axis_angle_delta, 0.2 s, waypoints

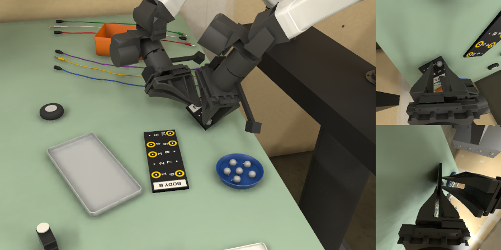R 448 -67 34, -16 85 -49, -25 45 86, 5. L 439 -10 24, 25 -45 -86, 97 12 22, 26. Camera 777 644 563, -32 -73 -60, -93 38 3

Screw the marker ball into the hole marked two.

right position: 0.0 0.0 0.0; rotation: -0.71 -0.59 0.37 0.1; gripper: 0.0
left position: 0.3 0.2 0.0; rotation: -0.24 0.44 0.87 24.0
